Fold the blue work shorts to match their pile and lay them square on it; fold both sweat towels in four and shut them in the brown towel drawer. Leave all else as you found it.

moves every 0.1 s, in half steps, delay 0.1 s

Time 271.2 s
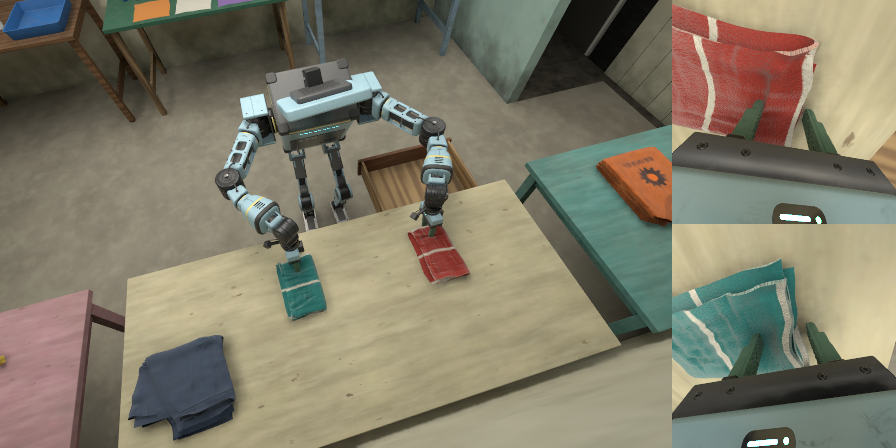C559 R449795379503599485476516596061e392741440 L587796412504598483476518595055e594740498

hold
R500504500 L500502500
R500506500 L500504500
R500508500 L500506500
R502508500
L500504500
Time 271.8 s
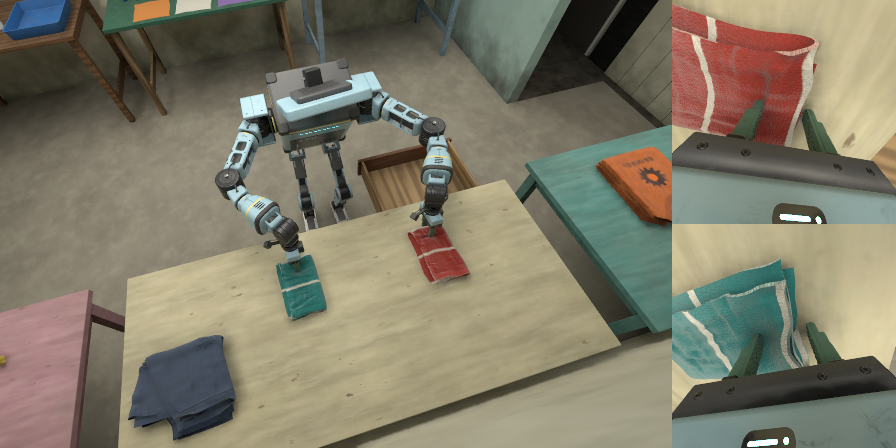C559 R449796379504599484476516596061e392741440 L587796412504598483476518595055e594740498

L500506500
R500506500
L500506500
hold
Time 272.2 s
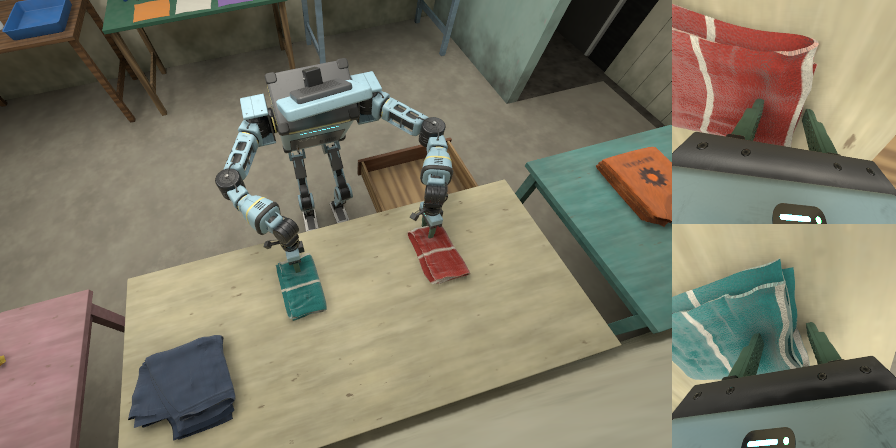C559 R449796379504599484476516596061e392741440 L587797412504598482476518595055e594741498

hold
hold
R502506500502500500495 L500504498502500500493
R502508498 L502506496
R502508496504498500493 L502508496502500500494
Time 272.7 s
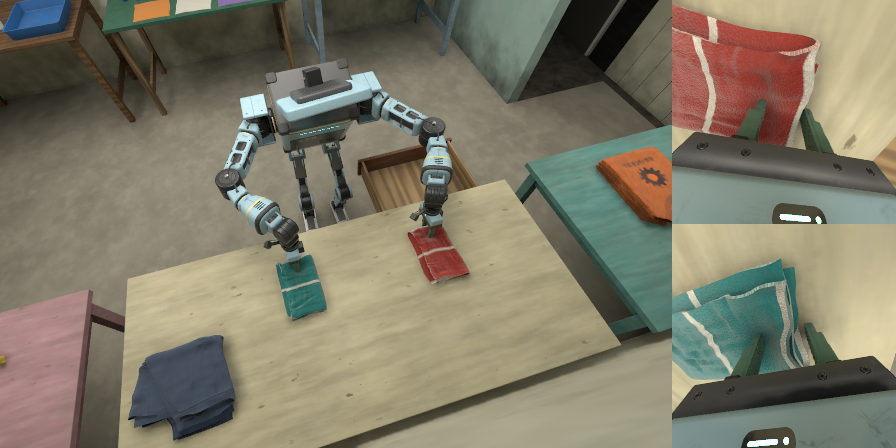C559 R449796379504599484476516596056e392741440 L587797412504598483476518595048e593741497

R502508494 L502508496
R502510496502500500490 L502508496502500500494
R502508494500500500490 L502508496
R502510496500500500496 L502510496502500500494
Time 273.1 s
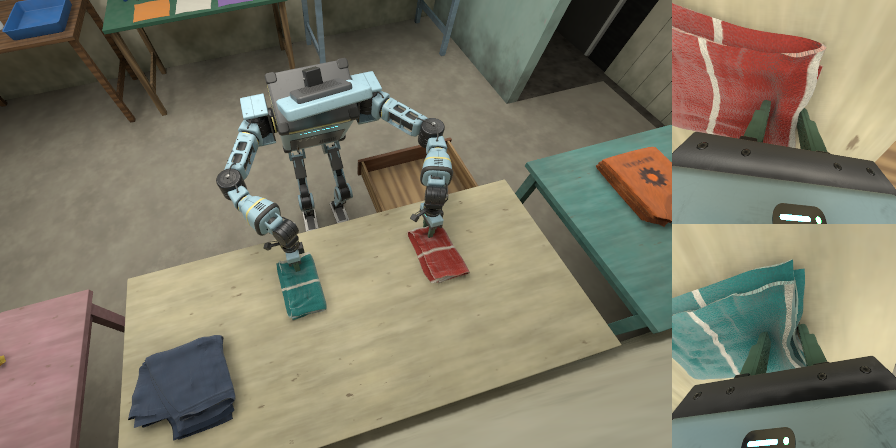C559 R450796378505599484475517596040e393742440 L588797411504598483476518595037e593741497

R502510494 L502510494500500500500
R502510494500500500492 L502510496500500500495
R502510494 L502510494
R502512496500500500494 L502510494500502498493
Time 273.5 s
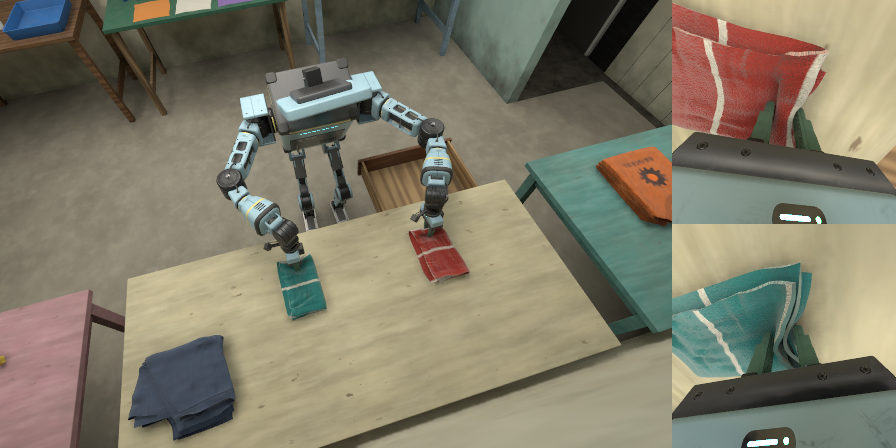C559 R450796377505598483476518595029e393742440 L588797410505598481475519595027e592741496

R502510494498500500500 L502510494498502498500
R502510494498500500492 L502510496498500500492
R503510492498500500500 L502510494498500500500
R504512494498500500493 L504512494498500498491
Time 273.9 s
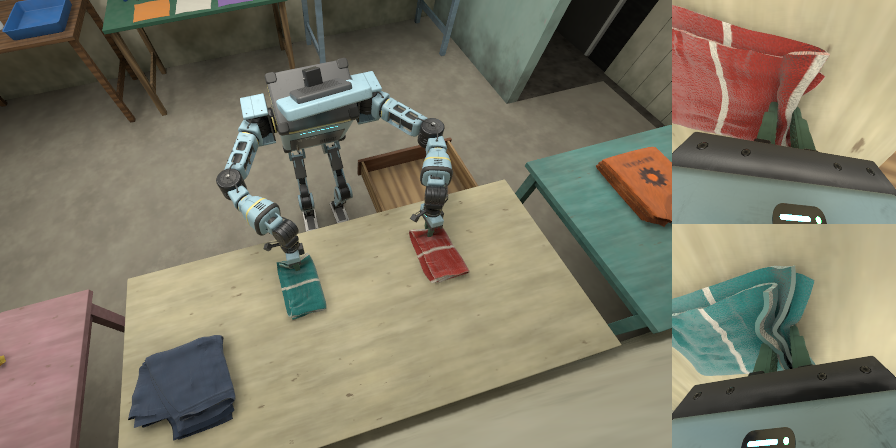C559 R450796376506598480476520595017e393742440 L588796409505598479476522595017e593741497

R502512494496500498500 L504510494498500498491
R502512494496500498494 L504512494498500500500
R502512494496500500494 L504510494496500500500
R502510496496500500500 L504510496496500498493
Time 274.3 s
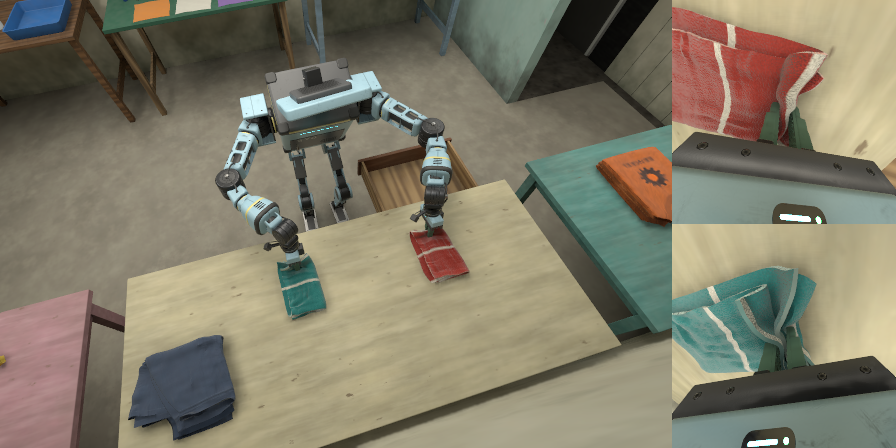C559 R450795375507597476476525594009e392742440 L588796408506597476476525594014e593741497

R502510496496500498500 L504508496496500498500
R502510496 L504510496498500498494
L502510498500500500494
L502510498500500500494
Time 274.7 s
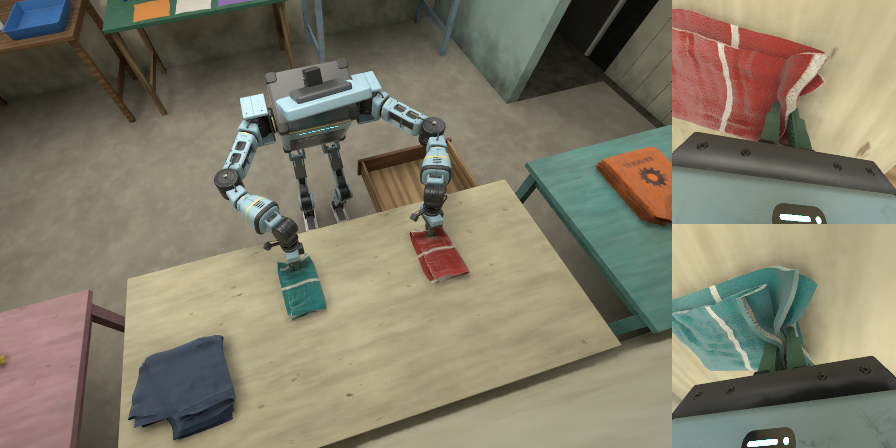C559 R450795374507596474477527593009e391742440 L588796408507596474476527593012e594741498

R502508498
hold
L504508500
hold
hold
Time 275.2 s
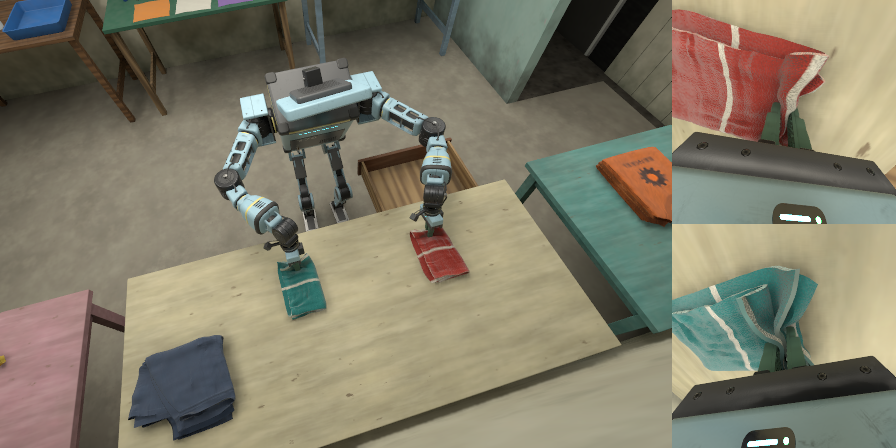C559 R450795374507596474477527594009e391742440 L588796408507596473476527593011e594741498

hold
R502502496498498500500 L504502496
R502494494 L504494494500500500500
R503480490496500500500 L503482492498500498500
R505466488494500498500 L503468490494500498500
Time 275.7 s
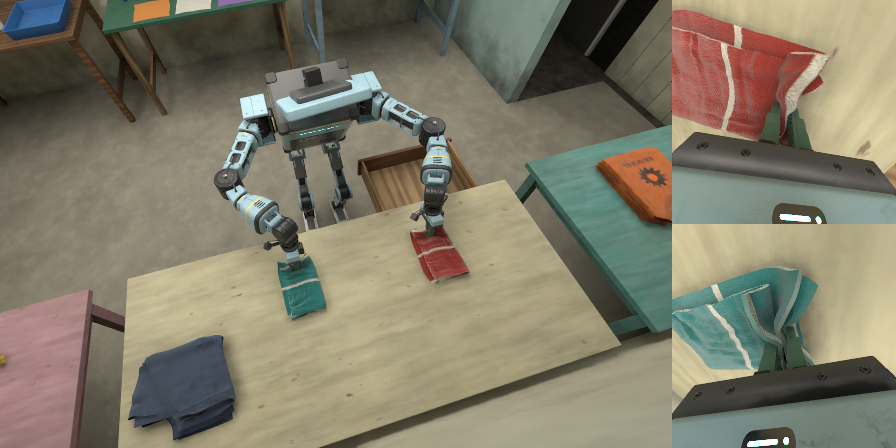C559 R451794374507596474476527593009e391741440 L589794407507596473476527593011e594740498

R503458488492500499500 L503458488492500499500
R501456488492500499500 L503454486494500498500
R503454486492500499500 L503454486494500498500
R505456486494500498500 L503454486492500499500
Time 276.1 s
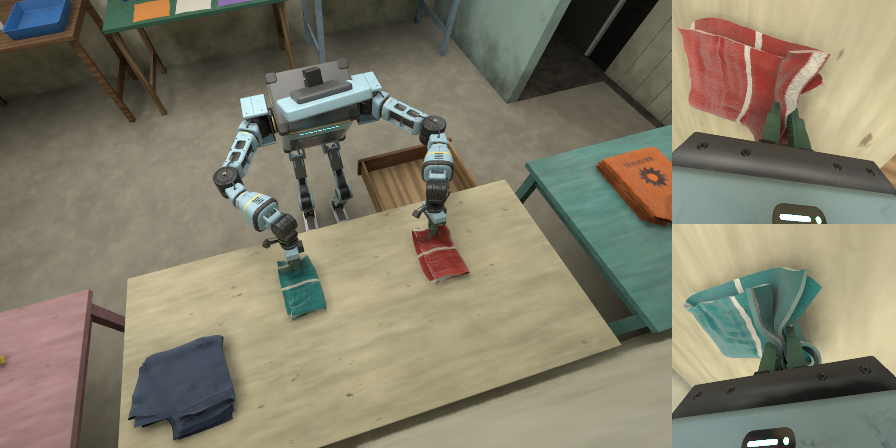C559 R451786371508595469476532592009e391738440 L589787405508595470477531592011e594738498

R505456488494500498500 L505456488492500499500
R503458490492500499500 L503458490494500498500
R501470492 L501470492494500498500
R502482494496500500500 L502480494
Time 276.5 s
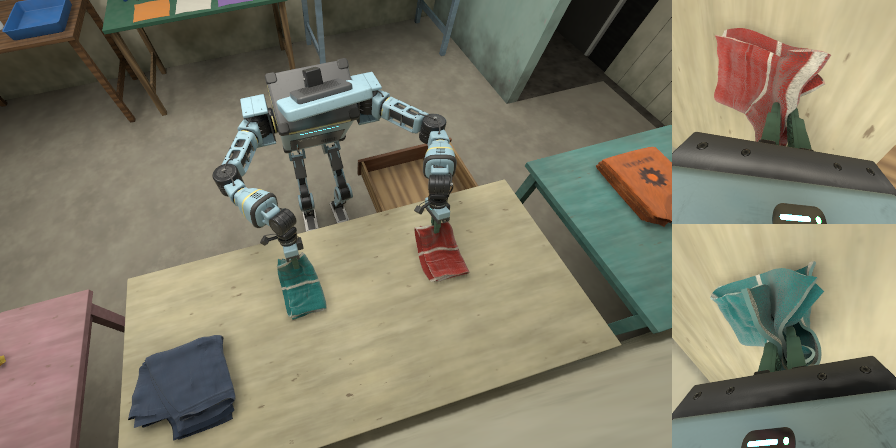C559 R452776369509593464477537590009e392734440 L590776402509593465477536591011e593734497

R502492496 L502492496
hold
hold
hold
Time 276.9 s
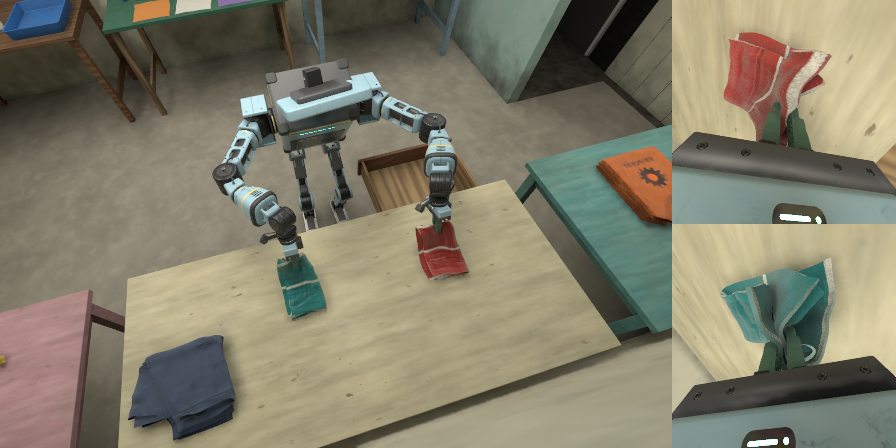C559 R452775368509593463477538590009e392733440 L590775402509593464477537590011e592734497

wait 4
R498508504
R497516510498500498500
R495526516496500498500
R493534520496500498500
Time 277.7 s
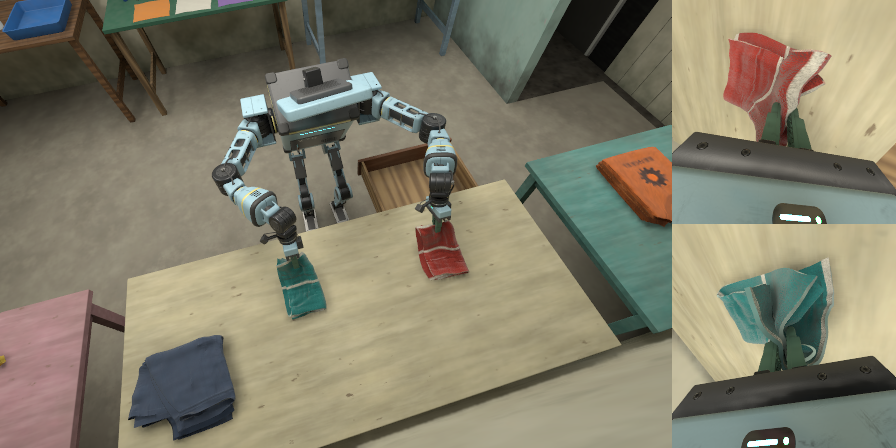C559 R452777369509592463477538589009e389735441 L590775402509593465477537590011e592734497

R496542524496500496500
R494544524494500496500
R495542522494500498500
R495540520
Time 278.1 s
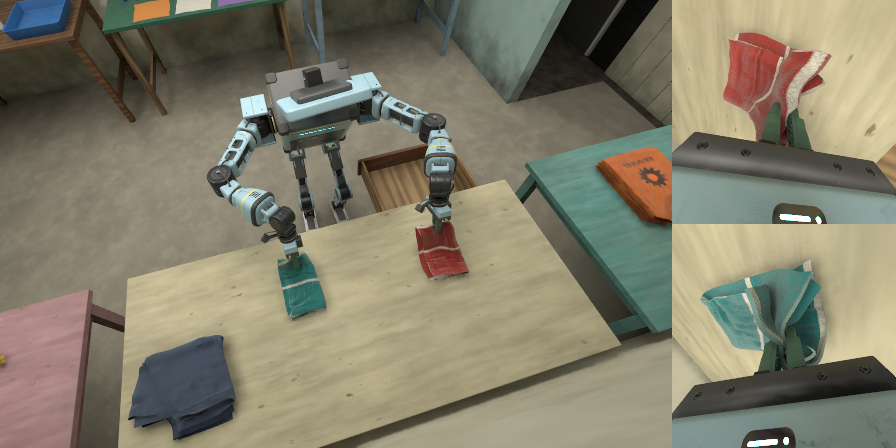C559 R451785374511591460477542588009e384738442 L590775402509593465477537590011e592734497

R497532514496500498500
R499522510
R498510504
hold
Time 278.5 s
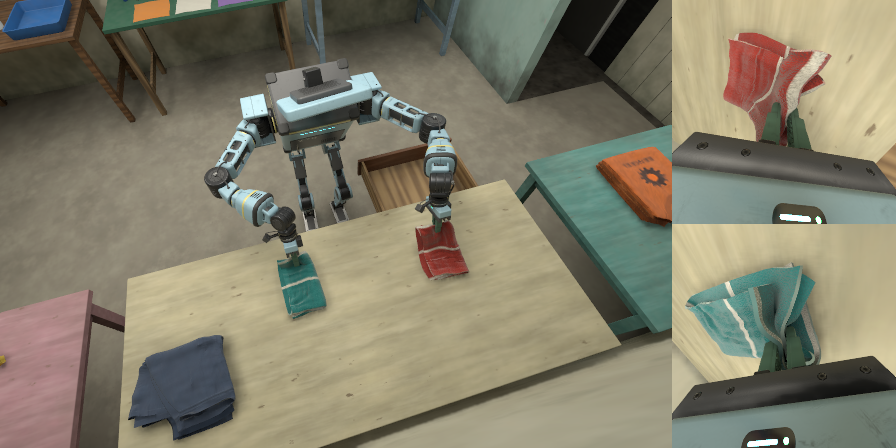C559 R450792377512590458478544587009e380742443 L590775402509593465477537590011e592734497

R500500500
hold
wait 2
R498500502502500502500
R498500506506500504518
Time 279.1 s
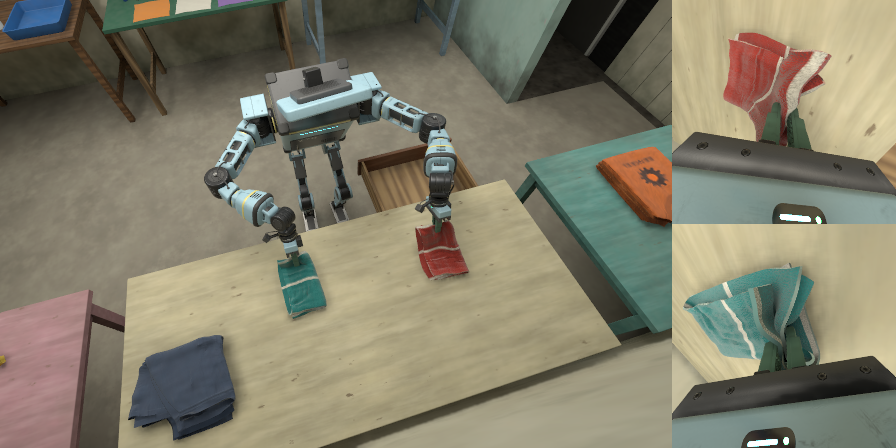C559 R450792377511590458478544587009e380742443 L590775402509593465477537590011e592734497

R497500512510502503500
R495500516514502503531
R493500518518500505500
R495500518518500505515
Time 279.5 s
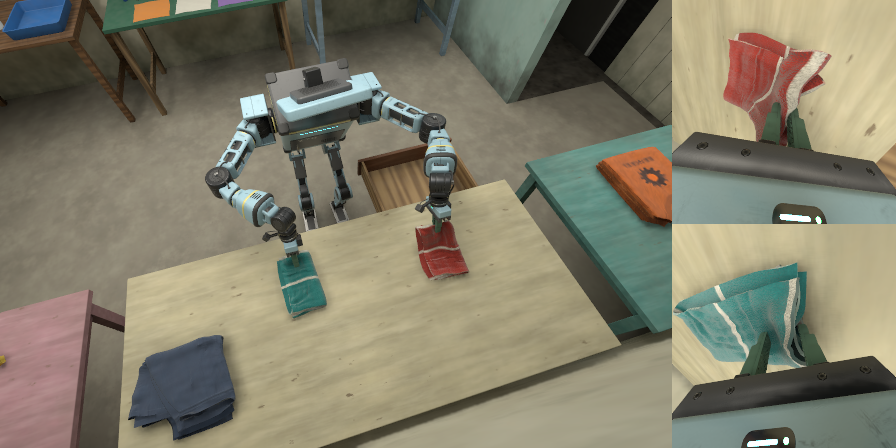C559 R449792380508594466477535591042e382741443 L590775402509593464477537590011e592734497

R497502518518500505500
R497502518516500505505
R497500514512500503500
R497500510508500501500
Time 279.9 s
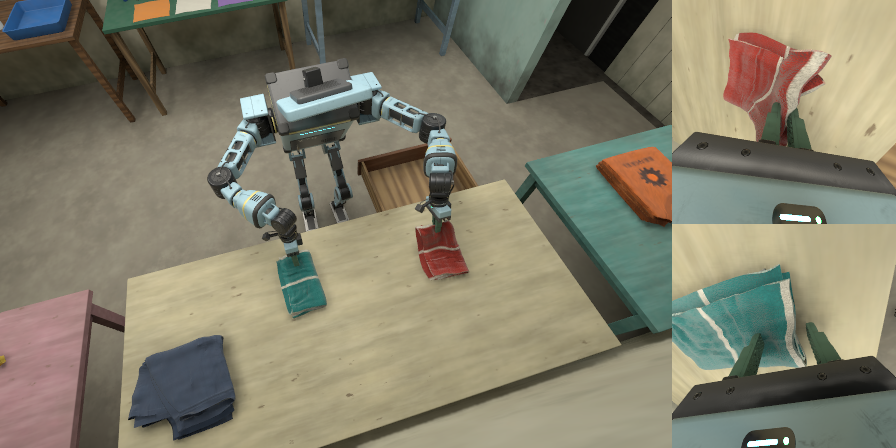C559 R448792384505598479476521595060e385740442 L590775402509593465477537590011e592734497

hold
hold
hold
R502504496502500500505
R502506494502500502508
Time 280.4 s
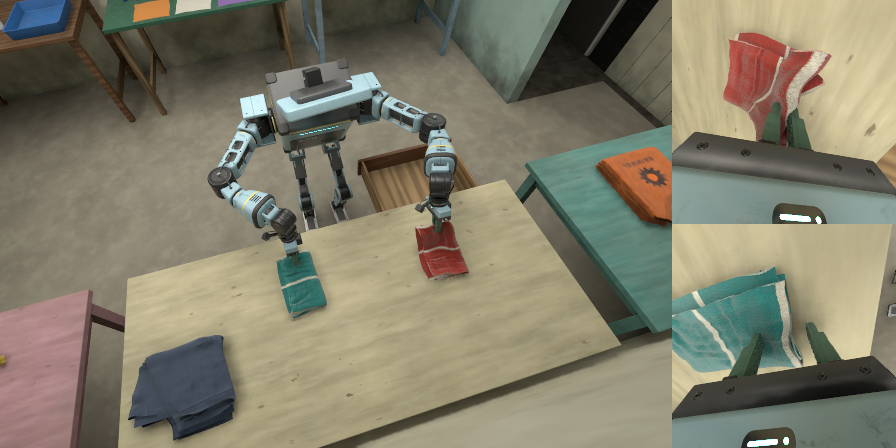C559 R448793385505598481476520595060e385741442 L590775402509593465477537590011e592734497

R502508494502500502500
R502510496502500500500
R502510498
R500508500e500496500
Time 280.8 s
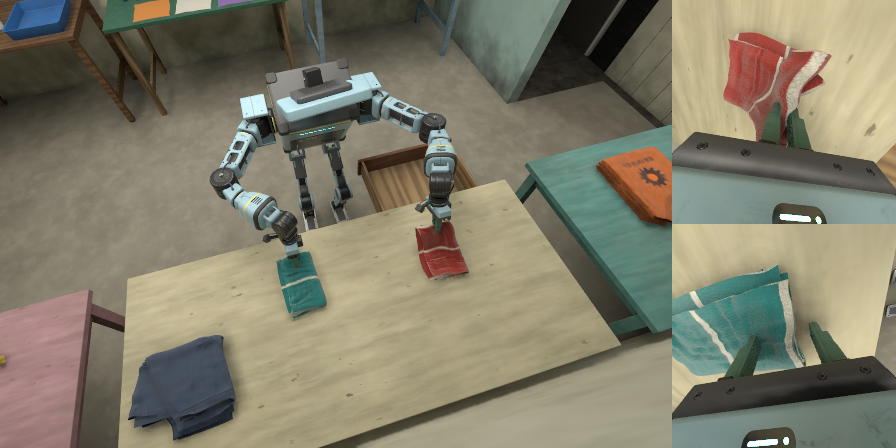C559 R448795384504598483476518595068e387741441 L590775402509593465477537590011e592734497

R500506500
hold
hold
hold
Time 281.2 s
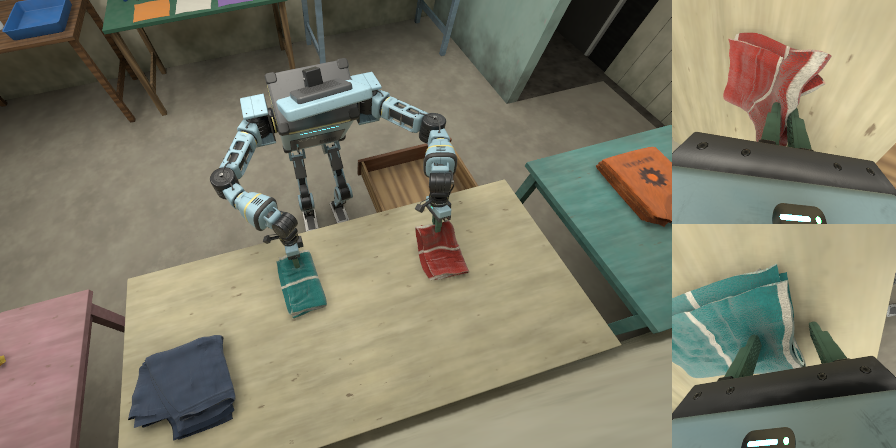C559 R448795384504598483476518595068e387741441 L590775402509593465477537590011e592734497

hold
R500504500
R500506500
R500508500
R500508500
hold
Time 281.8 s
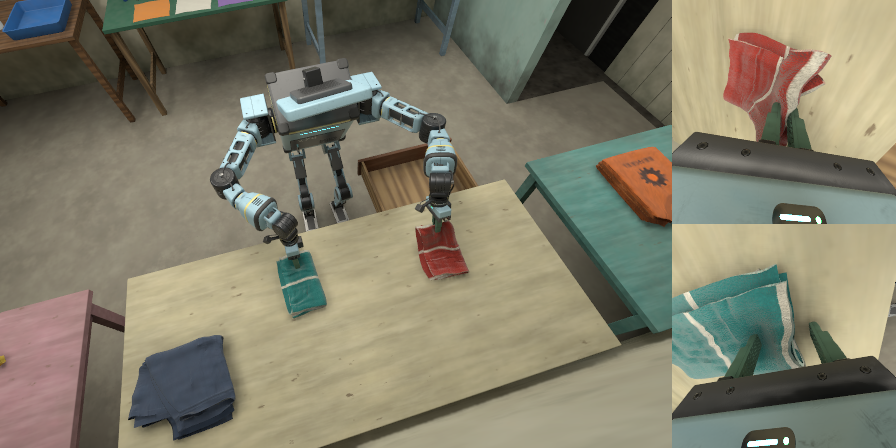C559 R448796384504598483476518595068e387741441 L590775402509593464477537590011e592734497

hold
hold
R500508500
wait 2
R500508496498500500495
R501508492494500498500
R501506490492500499493
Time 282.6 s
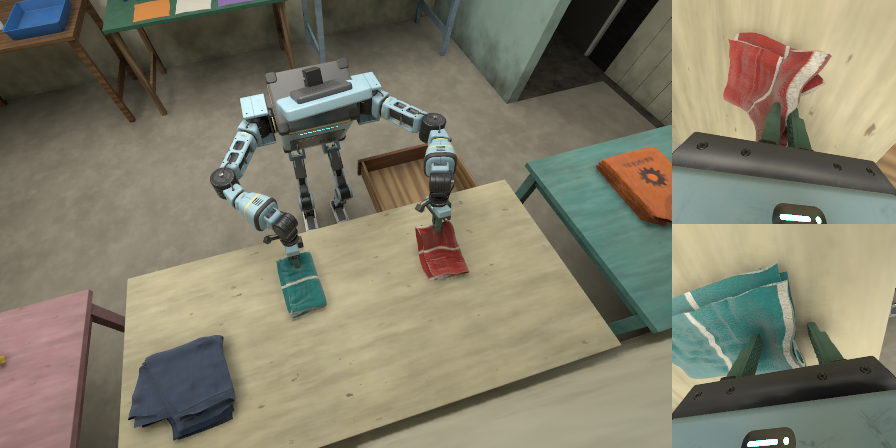C559 R448796384505598481476520595064e386741441 L590775402509593464477537590011e592734497

R501508488492500499500 L500500498
R501508490494500498494
R501508488494500498500
R503506488492500499490
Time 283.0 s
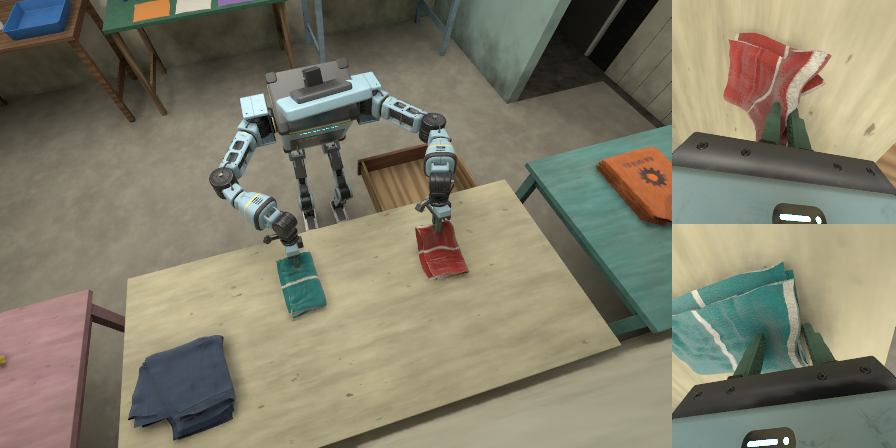C559 R449796382506597477476524594051e386741442 L590775402509593464477537590011e592734497

R501506488490500499490
R501506492490500497496
R501506492490500497500
R501506490490500497492
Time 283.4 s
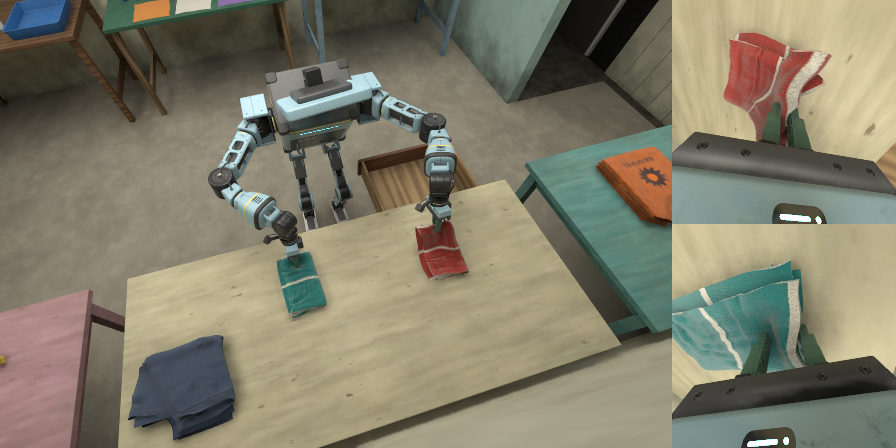C559 R449796381508595471476530592039e384742442 L590775402509593464477537590011e592734497

R503508488488500497500
R501506490486500497495
R501506492484500497500
R501506492484500497493
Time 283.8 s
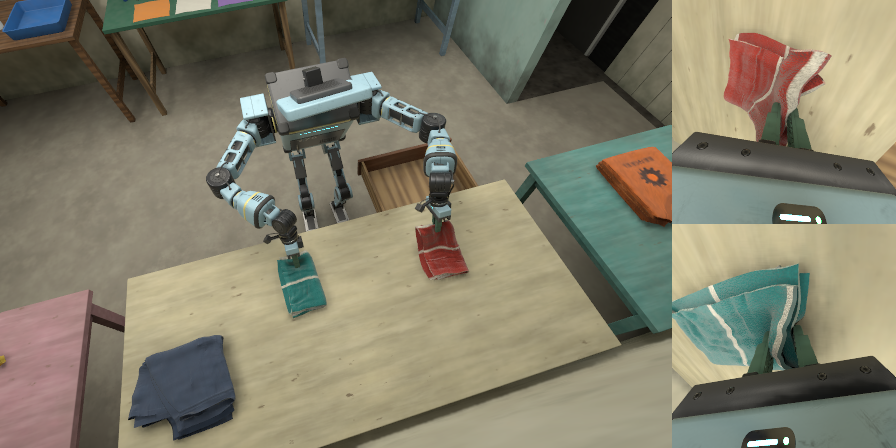C559 R450796379510592461477540589027e381742443 L590775402509593464477537590011e592734497

R501508490486500497500
R501506492492500497495
R501510492496500498500
R502508496498500500491
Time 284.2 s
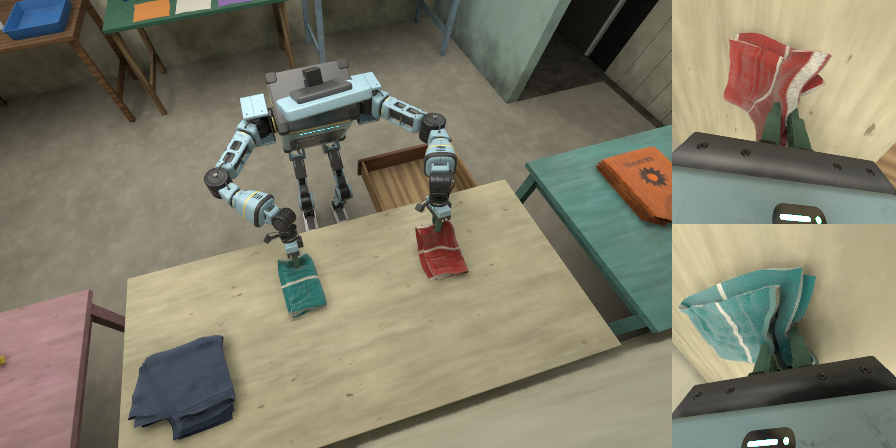C559 R450796377512588454478547585018e380743444 L590775402509593464477537590011e592734497

R500508498500500500491
R500508498502502500496
hold
R500510498502500500492
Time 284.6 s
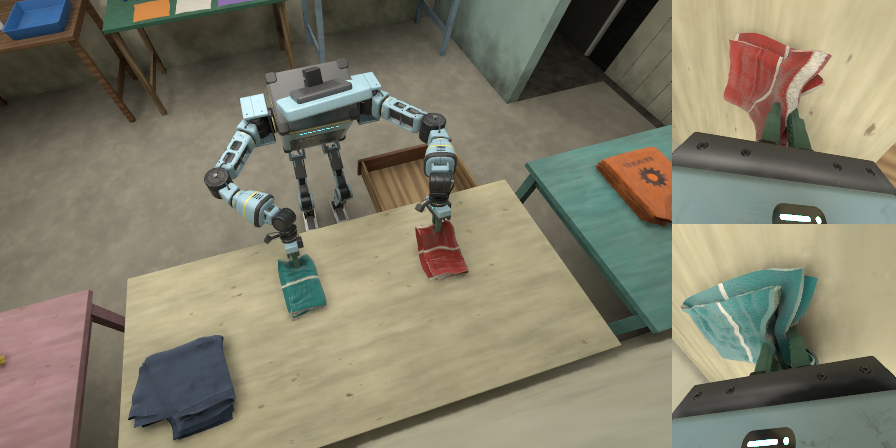C559 R450796377512588454478547585015e380743444 L590775402509593464477537590011e592734497

hold
R500508500
hold
R500510500500500502493
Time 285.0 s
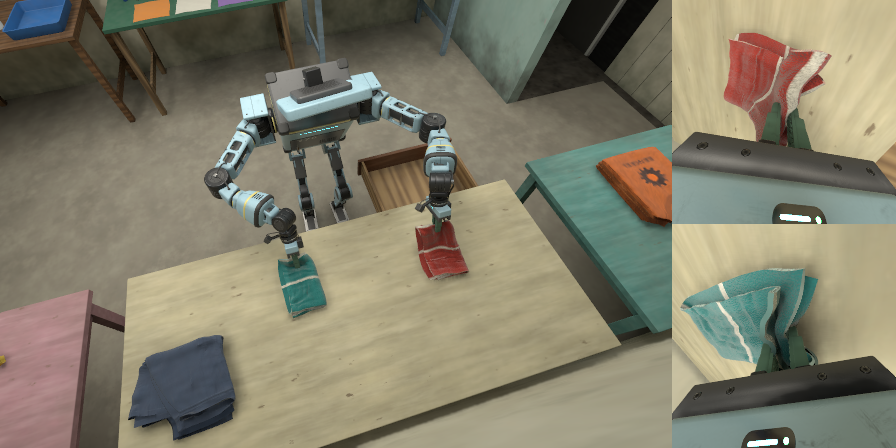C559 R450796377512588454478547585014e380743444 L590775402509593464477537590011e592734497

hold
R500508500
hold
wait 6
R500502498504500500500 L500498498
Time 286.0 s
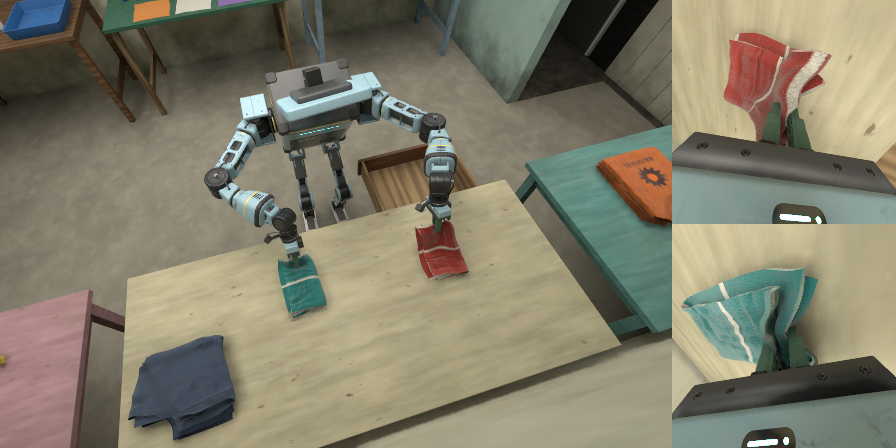C559 R450796377512588454478548585014e380743444 L590775402509593464477537590011e592734497

R500492496 L500496498
R501476492504502500500 L500490498
R501460488506502500500 L500486500498500500500
R503446486506502502500 L500482500
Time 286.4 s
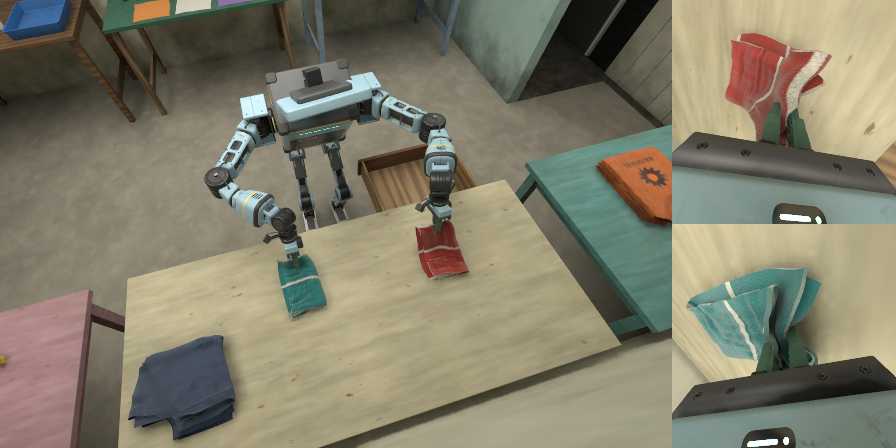C559 R450791376511590457478545587013e381741443 L590773402509593464477537590011e592733497

R503438484504500502500 L500480500496500498500e502482502
R503438486504500502500 L500478500e500482500
R501438486506502500500 L500476500
R503438486506502500500 L500476500
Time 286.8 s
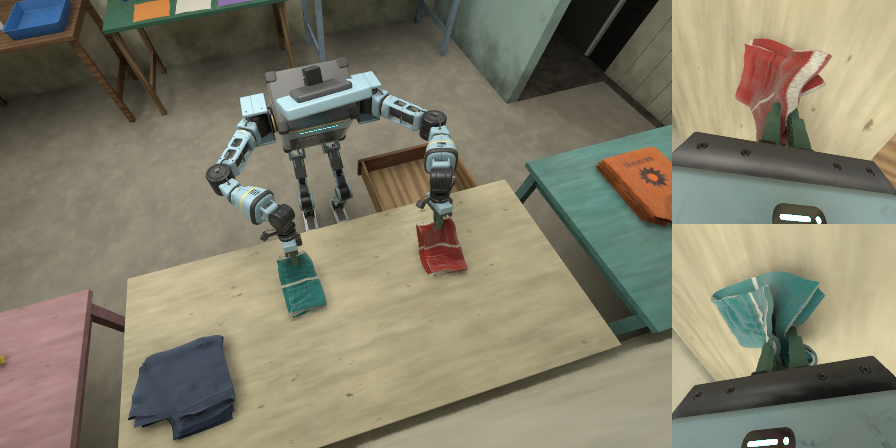C559 R451777372511591460478541589013e386734442 L590768402510592463477538590011e592730497

R503444486506500502500 L500476500500500500500
R503442488504500502500 L500472500
R501448490 L500474502
R501464492502500502500 L500480502
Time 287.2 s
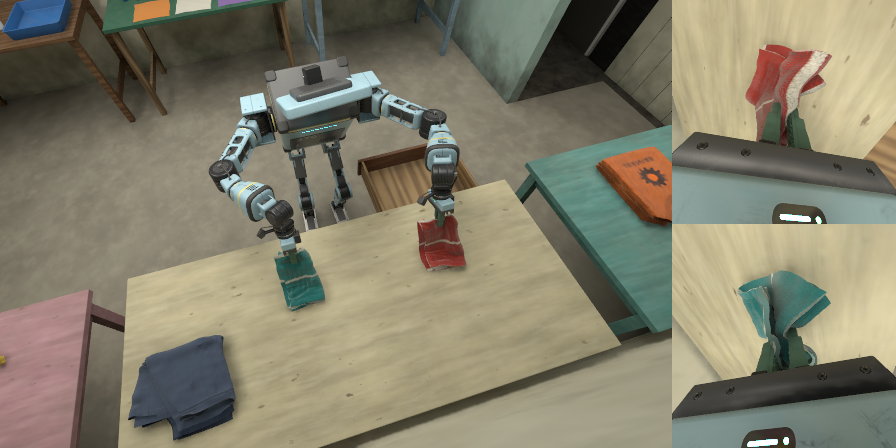C559 R452767370510593464478538590013e390729441 L590763402509593463477538590011e591728497

R502478494 L500486500
R502490498
hold
hold
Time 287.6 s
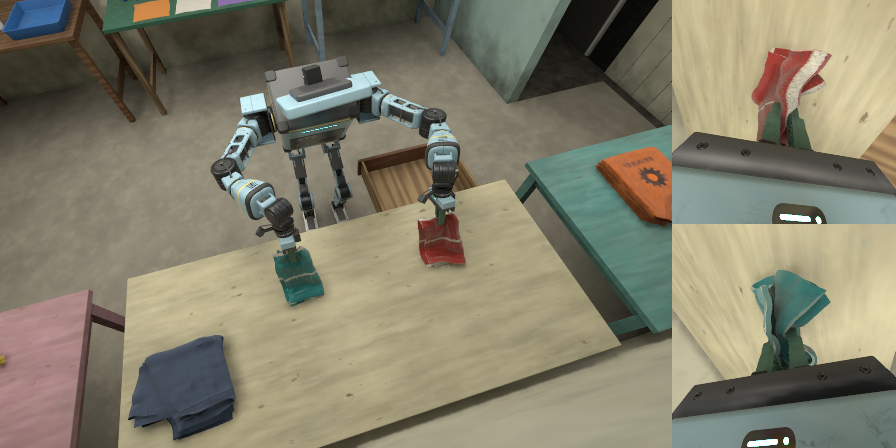C559 R452762369509593464477537590013e393727441 L590761402509593464477538590011e591727497

hold
hold
hold
hold
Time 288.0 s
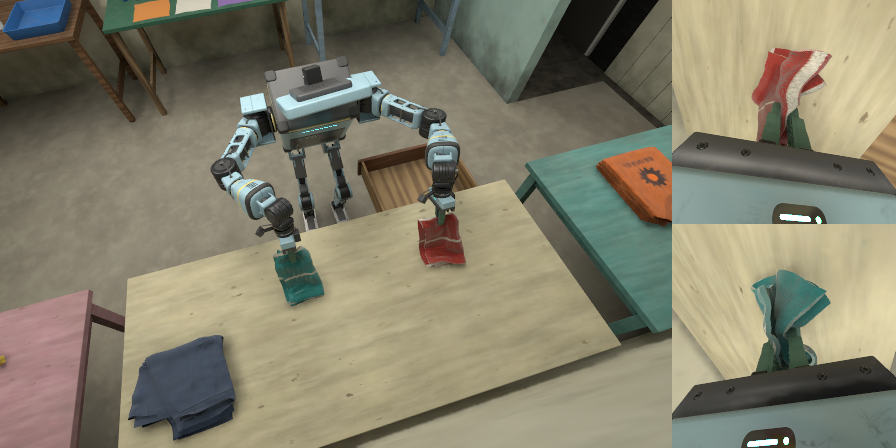C559 R452762369509593464477537590013e393727441 L590761402509593463477538590011e591727497

hold
R500494500 L500494500
R498486500 L500488500
R498474502 L500478500
R500466504498500498500 L498468500496500500500
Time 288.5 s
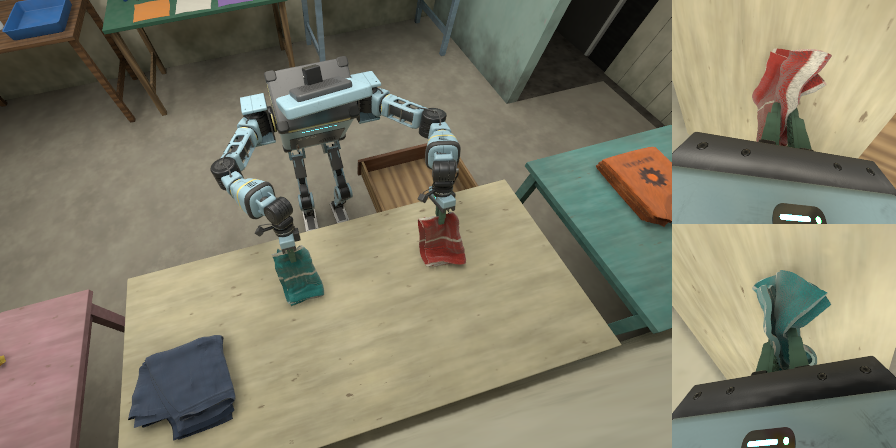C559 R452760369509593464477537590013e393725441 L590759402509593463477538590011e591726496

R500456506 L496458502496500498500
R500446506496500498500 L496450504496500498500
R502440506 L492446504496500498500
R506442508496502500500 L486444505496500498500
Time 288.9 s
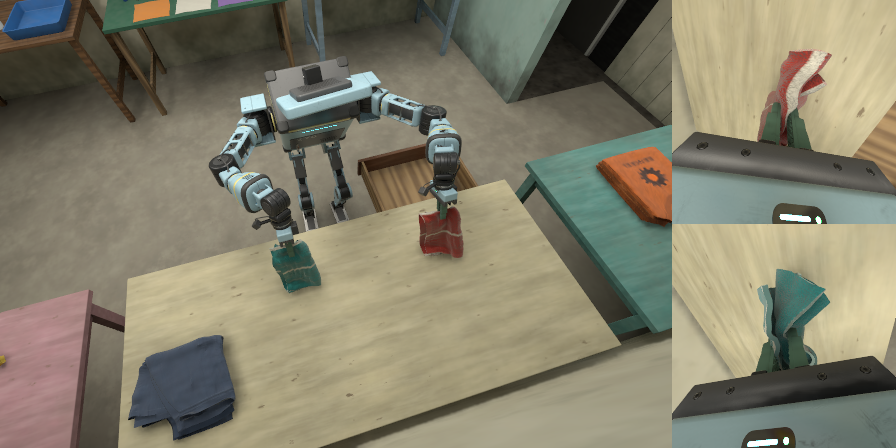C559 R452750370510592462477539589013e393722442 L589750403510592462477540589011e590723497

R515442511496502500500 L470442502
R523444515 L454444501496500500500
R529452514498500498500 L442454498e479470491
R531464516 L436466496496500498500
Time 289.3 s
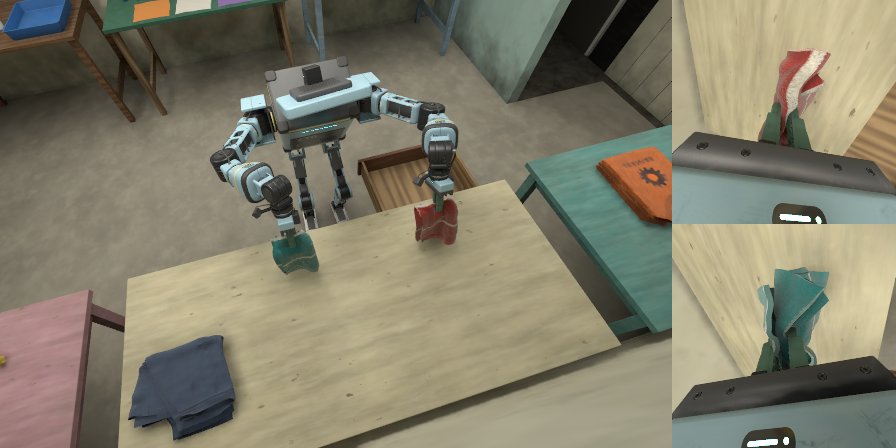C559 R456737373510591460478541588013e398715443 L580737403510591460478542588011e586716495

R531480516498500500500 L434478496
R531490514 L434488494498500500500
R531498512 L436496494
R529498512 L435498492
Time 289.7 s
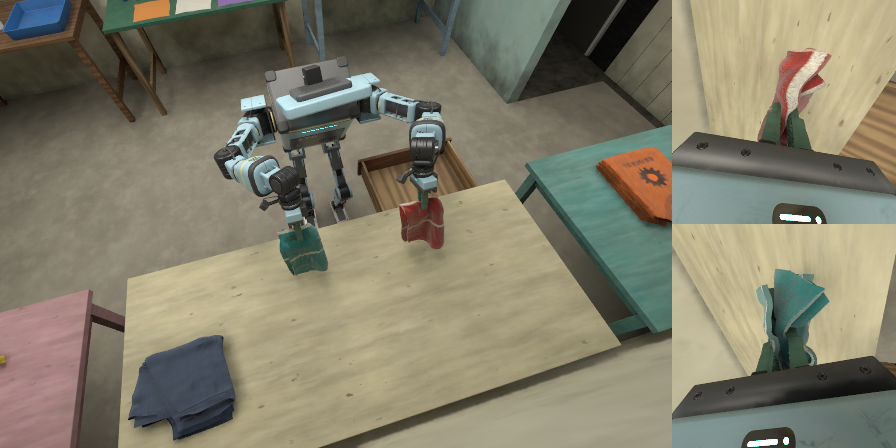C559 R463734376510591459478542588013e402713443 L566734402511591459478542588010e581714492

R531496514 L433498492
R531496516 L429498492e469488482
R533498514 L429498490
R533498514 L429498490
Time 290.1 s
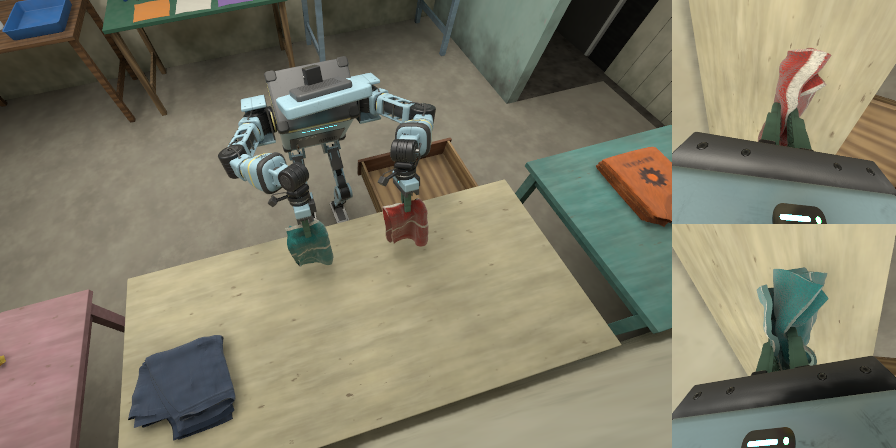C559 R470733379510591459478542588013e406712443 L551734399511591459478542588010e574712487

R529498512 L433498490
R527498510 L439498490
R521498509500502498500 L449498491
R518500507 L461500492
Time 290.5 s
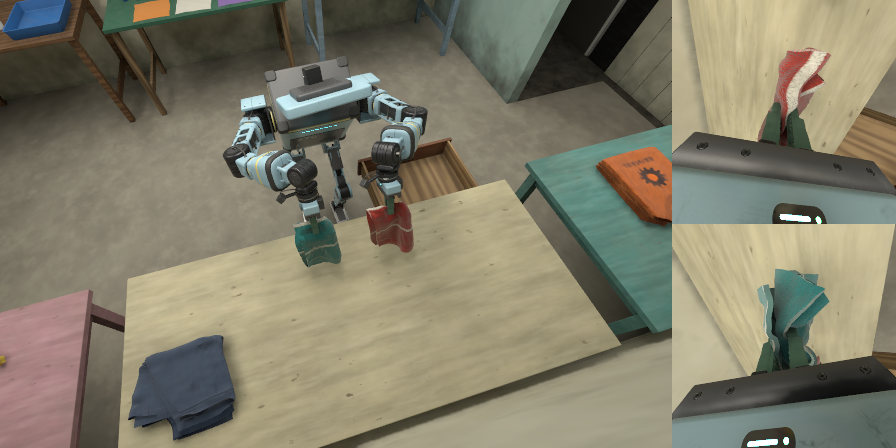C559 R475733382510591459479542588013e410711443 L537734397510591459478542588010e566711483

R512500505 L476500494
R508500503 L484498497
L492498499
hold
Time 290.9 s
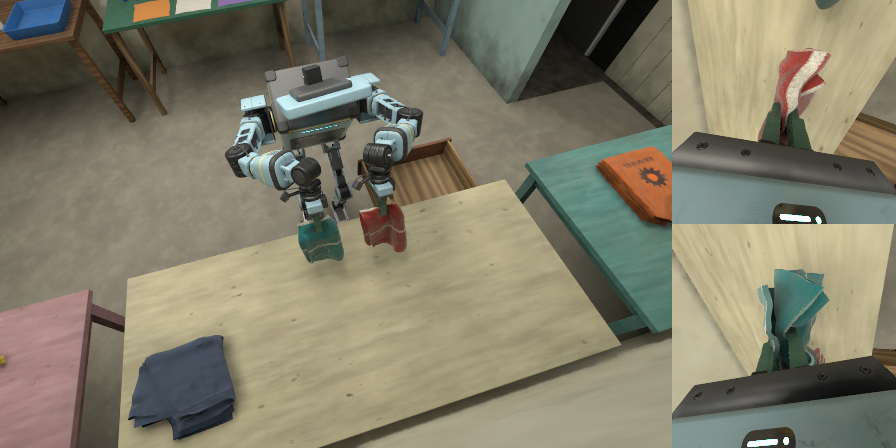C559 R477733383511591459479542588013e412711443 L533733396510591459478542588010e563711482

hold
hold
hold
hold
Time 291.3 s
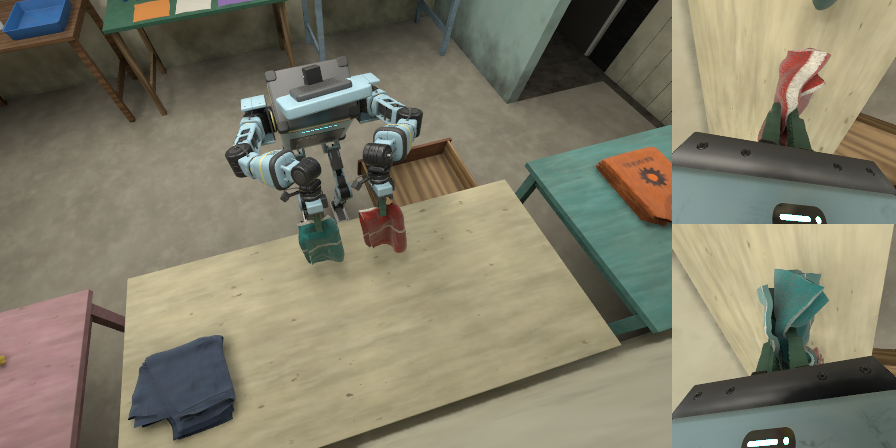C559 R477733383511591459479542588013e412711443 L533734396510591459478542588010e563711482

hold
hold
hold
hold
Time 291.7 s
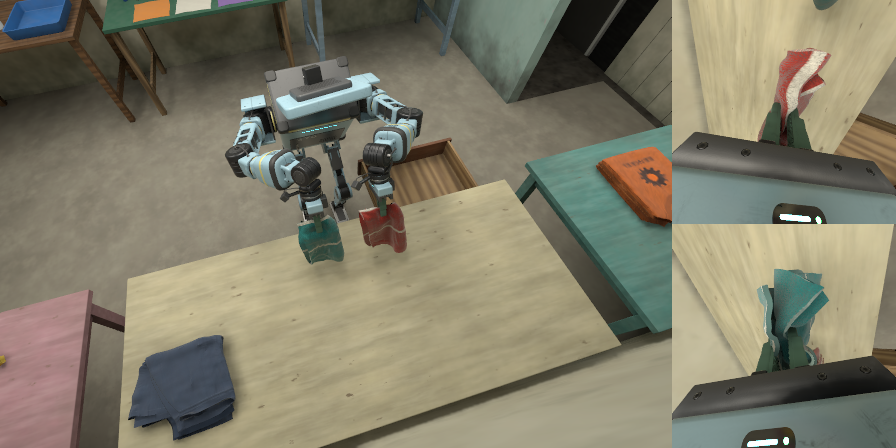C559 R477733383511591459479542588013e412711443 L533734396510591459478542588010e563711482

hold
hold
hold
hold
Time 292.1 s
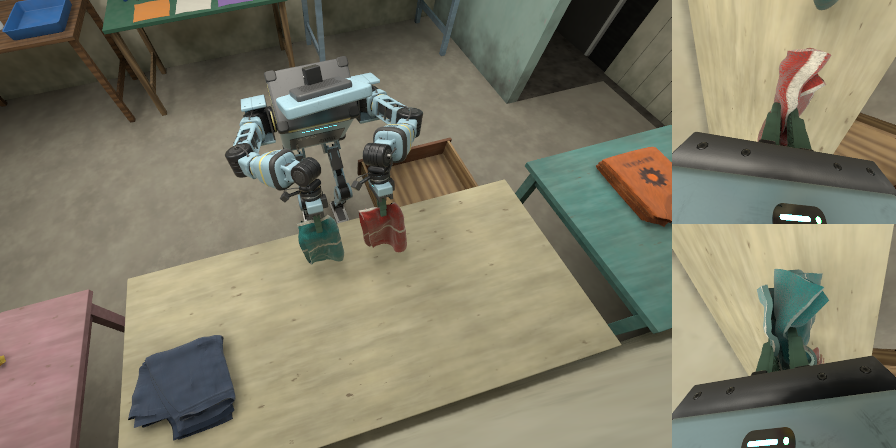C559 R477733383511591459479542588013e412711443 L533734396510591459478542588010e563711482

hold
hold
hold
hold
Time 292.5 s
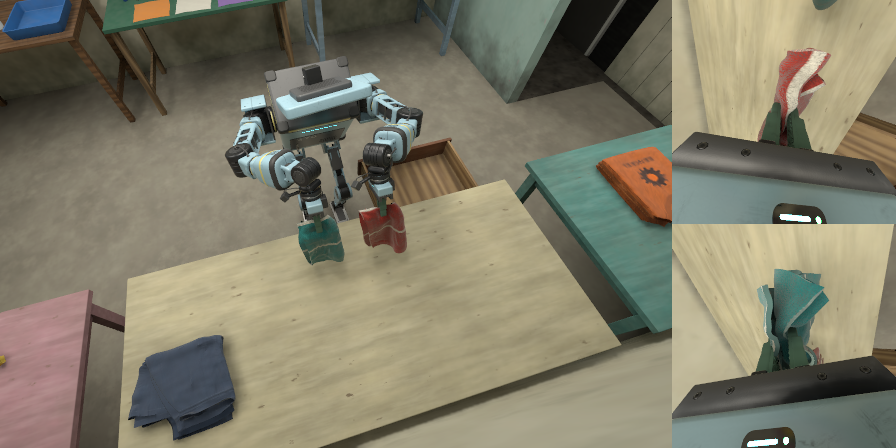C559 R477733383511591459479542588013e412711443 L533734396510591459478542588010e563711482

hold
hold
hold
hold
